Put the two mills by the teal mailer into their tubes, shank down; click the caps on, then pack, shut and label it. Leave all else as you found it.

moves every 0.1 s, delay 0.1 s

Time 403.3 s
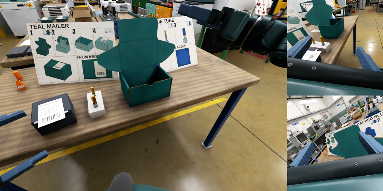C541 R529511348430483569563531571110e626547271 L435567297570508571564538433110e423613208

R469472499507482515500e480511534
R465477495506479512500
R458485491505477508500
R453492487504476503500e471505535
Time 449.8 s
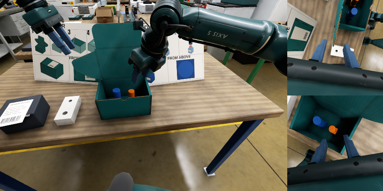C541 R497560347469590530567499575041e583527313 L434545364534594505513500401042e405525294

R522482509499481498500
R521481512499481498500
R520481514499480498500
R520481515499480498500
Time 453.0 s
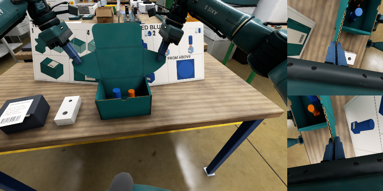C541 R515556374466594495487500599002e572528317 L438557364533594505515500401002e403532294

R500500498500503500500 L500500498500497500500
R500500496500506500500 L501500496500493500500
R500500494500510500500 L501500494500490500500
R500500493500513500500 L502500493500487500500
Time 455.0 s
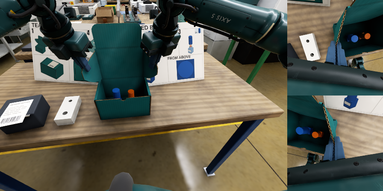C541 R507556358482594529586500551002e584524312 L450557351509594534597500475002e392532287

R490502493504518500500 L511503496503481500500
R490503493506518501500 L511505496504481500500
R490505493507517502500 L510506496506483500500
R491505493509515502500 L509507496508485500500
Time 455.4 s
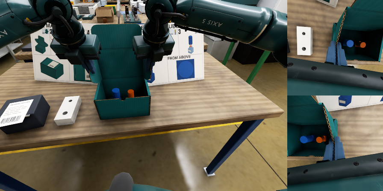C541 R503557355490591539597500526002e580522313 L455558350498591541600501502002e395531289

R493507493511511502500 L507509495510487500500
R495509493513508503500 L506510494512490500500
R498511493516504503500e503501499 L503512493515495501500
R500513493517501502500e505500498 L501514493516498503500
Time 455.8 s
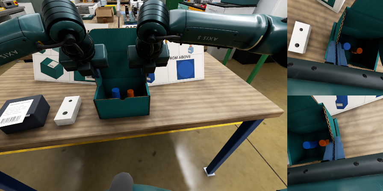C541 R501561352493583555600501510002e578521313 L458561347490583555598499519002e396532290

R501514493518500502500e505506500 L501515493517500503500
R501515493518500502500e502509502 L501515494517500503500
R501515493517500502500 L500515495516499503500
R500514494516499502500 L500514496515499503500
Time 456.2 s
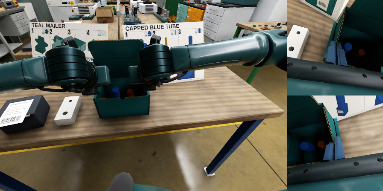C541 R501567349492565575600502510002e580523313 L459567344488565575598497518002e393537288

R500513496515499502500 L500512498514499503500
R500511497512499502500 L500510499511499503520
L500506500
R499503499502500501500 L500502500501500502500
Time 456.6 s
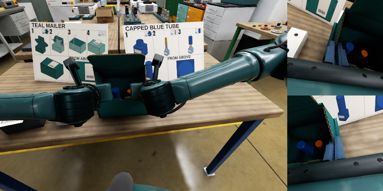C541 R501571348490549587599502511002e579528315 L459572343486549586598497518010e392543287

R500501499 L500500500500500501500
hold
L500500500
hold
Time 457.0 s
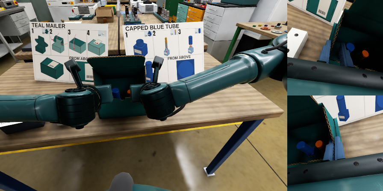C541 R501571348490548587599502510002e578529315 L459572343485548586598498518022e393543288

hold
L501495493499500500503e501493501
L502489485498501500505
L499485482497508500500
L494483485497516500500
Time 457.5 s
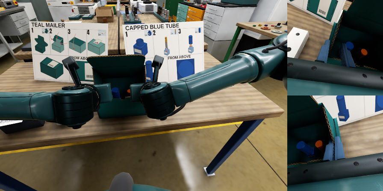C541 R501571348490548587599502510002e578528315 L459569340486550586598498518027e393540288

L488486492498523501500
L486490498499528501504
L484493500500530501500e460497435
L484493500499529501500
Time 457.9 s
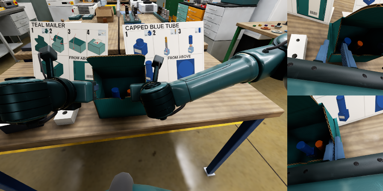C541 R501571348490548587599502510002e578528315 L455564336511553584599499488031e377538271

L486492500498527499500
L487492499496525496500
L489492499493521493503
L492491499488516489500
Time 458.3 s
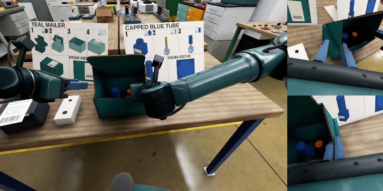C541 R501571348490548587599502510002e578528315 L449561336543555572587496451031e367536250

L496491499483512486500
L500492498479507483500
L504493498477502483500
L505493498476498483500
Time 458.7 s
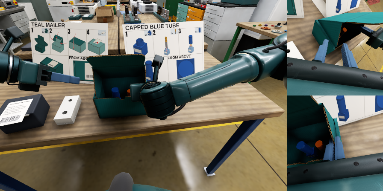C541 R501571348490548587599502510002e578528315 L446557336565557551574468441034e367536249

L505493499476496484500
L505494499476496484500
L505493500476496484500
L505493500476496484500
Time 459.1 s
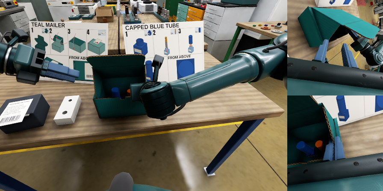C541 R501571348490548587599502510002e578528315 L448554336576555534564434462034e368537254

L505492500476496484500
L505492500476496484500
L505492500476496484500
L505492500476497484500
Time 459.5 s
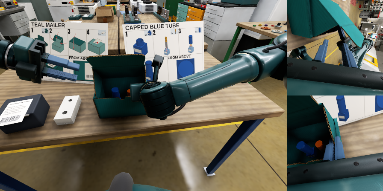C541 R501571348490548587599502510002e578528315 L450551336587545522547412494034e370538258

L504491501476496484500
L503491502476496484500
L504491502477496484503
L504491502476496484500
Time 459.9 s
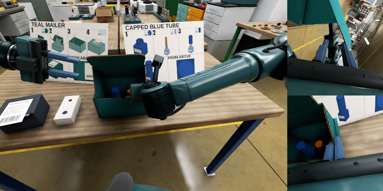C541 R501571348490548587599502510002e578528315 L452547336594530514525407528034e371540260

L503490502476496484500
L502490503476496484500
L503491503478496484500
L502493503481497487500
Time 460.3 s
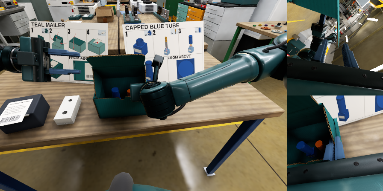C541 R501571348490548587599502510002e578528315 L453544337599511513502420560037e371543261

L501495502486498491500
hold
hold
L500500500500500499500
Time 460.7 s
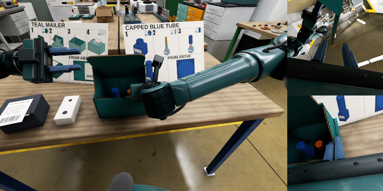C541 R501571348490548587599502510002e578528315 L454541338599500515489434575037e371545261

hold
hold
L506503500501502501493
L512505501501503501486
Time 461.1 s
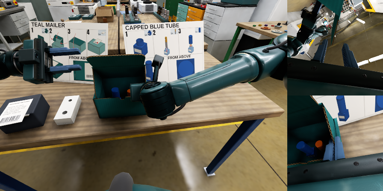C541 R501571348490548587599502510002e578528315 L454541338599500515488435575037e371545261

L518505503500503500500
L521503503500502500493
L520502502
L516501502
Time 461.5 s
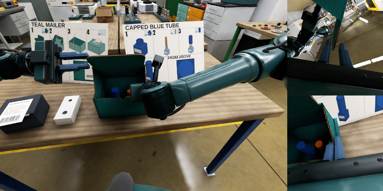C541 R501571348490548587599502510002e578528315 L461543339599500511491434575020e374546265

L509500501
hold
hold
L500500500500500500480
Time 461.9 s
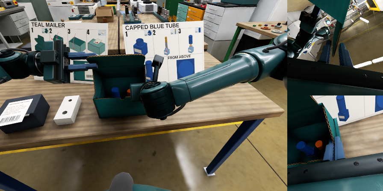C541 R501571348490548587599502510002e578528315 L465543339599500511492434575020e375546267

hold
hold
hold
hold
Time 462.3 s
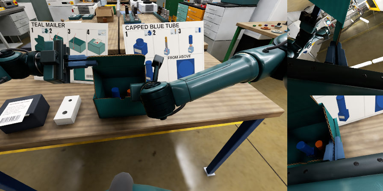C541 R501571348490548587599502510002e578528315 L465543339599500511492434575003e375546267

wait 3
R500501500499500500520
hold
hold
R500499500500500501500
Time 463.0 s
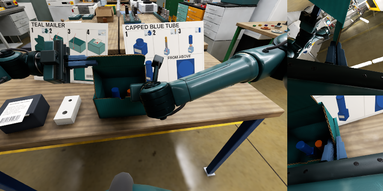C541 R501571348490549587599502510013e578528315 L465543339599500511492434575002e375546267

hold
hold
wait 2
R500497497e498494500
R499493490499501500500
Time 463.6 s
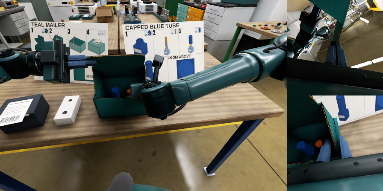C541 R501571348490548587599502510022e578528315 L465543339599500511492434575002e375546267

R500488485497498499507 L500501499501500500500
R503484484495492498500 L500502498504500500500
R508483489495484497508 L500503498508500500500
R511487496495477497500 L500504497512500501500
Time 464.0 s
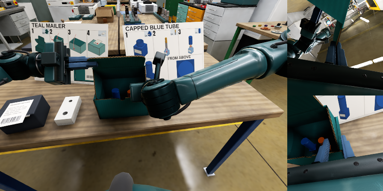C541 R502567342487552584599501515029e580525314 L465545339599500511492432573002e375547267

R513491502495474497504 L500506496515500501500
R514491504495472496500 L500507495519500502500
R513491503495472495505 L500508495522500502500
R511491503495473494500e532496470 L500509495522500502500
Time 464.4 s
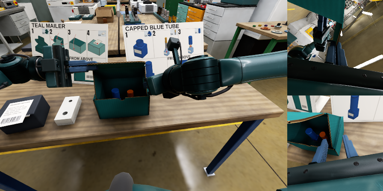C541 R507562342461559571587499549037e603525301 L465547337599501511494418557002e374550266

R508490504496473493506 L500509496522500502500
R506490504497474491500 L500509497522500502500e499507496
R503491504498475488505 L500509497523500501500e499506496
R500490504498475486500 L500509498523499501500e500508497
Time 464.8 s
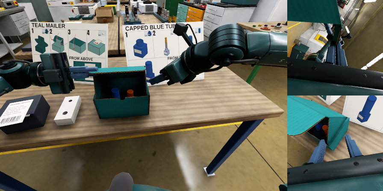C541 R511558343445567549562494578048e612523292 L465550335599501511498404529002e374553264

R497490503499476485506 L500509498522499502500
R496490503500477484500 L500509499522500502500
R492491503500477483506 L500509500522500501500
R487491504501477482500 L499509501522500501500
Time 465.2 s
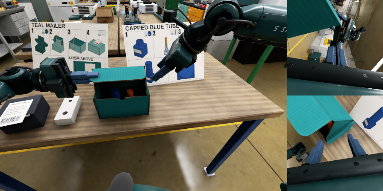C541 R510554345447580529530486594059e606519296 L465554334599501511501400497002e374556263

R478492503501479483504 L499508501523500501500
R466494501501482485500 L500508501523500501500
R456498498501487490500 L500508502523499501500
R450501496501493495500e451487515 L499508503523499501500
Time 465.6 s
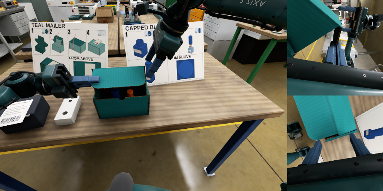C541 R501550346461591515497482598069e589513306 L465558335599501511505406466002e375560263

R449502495 L499507503521500501500
R450502494 L500506503519500501500
R458503495 L500505503515500500500
R469503497 L500503502510500500500
